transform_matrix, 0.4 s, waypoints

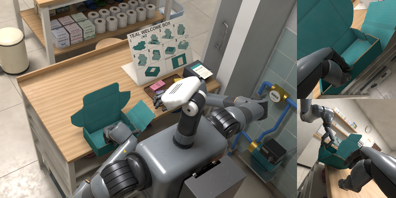R 459 -278 86, 15 60 -79, 31 73 61, 41, tips 17 20 123, 26 76 125, 6 78 124, -15 78 121. L 411 27 59, -6 0 -100, -99 15 6, 0, tips 17 -39 123, 24 -53 124, 6 -51 124, -13 -47 120. Base. Camera -357 536 1357, 51 -45 -73, -57 -81 10
right matrix: -0.940 0.307 0.150 0.459 0.334 0.730 0.597 -0.278 0.074 0.611 -0.788 0.086; gripper: 0.041; thumb: 0.017 0.020 0.123; index: 0.026 0.076 0.125; middle: 0.006 0.078 0.124; ring: -0.015 0.078 0.121
left matrix: -0.151 -0.986 -0.065 0.411 -0.988 0.152 0.001 0.027 0.009 0.064 -0.998 0.059; gripper: 0.000; thumb: 0.017 -0.039 0.123; index: 0.024 -0.053 0.124; middle: 0.006 -0.051 0.124; ring: -0.013 -0.047 0.120
base: 0.000 0.000 0.000

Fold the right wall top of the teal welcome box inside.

right matrix: -0.992 0.111 0.059 0.483 0.126 0.887 0.443 -0.274 -0.003 0.447 -0.894 0.067; gripper: 0.045; thumb: 0.017 0.016 0.124; index: 0.026 0.078 0.125; middle: 0.006 0.077 0.125; ring: -0.016 0.079 0.121
left matrix: -0.151 -0.986 -0.066 0.412 -0.988 0.152 -0.002 0.027 0.012 0.065 -0.998 0.059; thumb: 0.024 -0.075 0.103; index: 0.022 -0.028 0.111; middle: 0.006 -0.046 0.121; ring: -0.013 -0.043 0.118
base: 0.000 0.000 0.001
